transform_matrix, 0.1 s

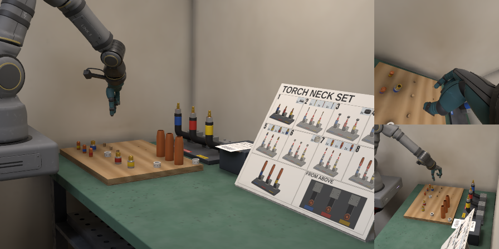R 437 191 150, -2 2 -100, 51 86 1, 24, tips 13 14 104, 13 65 105, 5 36 63. Base. Camera -169 -1265 396, 51 84 -18, 86 -52 1
matrix: -0.859 0.512 -0.018 0.437 0.511 0.859 0.025 0.191 0.029 0.012 -1.000 0.150; gripper: 0.024; thumb: 0.013 0.014 0.104; index: 0.013 0.065 0.105; middle: 0.005 0.036 0.063
base: 0.000 0.000 0.000

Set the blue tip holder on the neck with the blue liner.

matrix: -0.908 0.419 -0.002 0.396 0.419 0.908 0.002 0.223 0.002 0.001 -1.000 0.109; gripper: 0.025
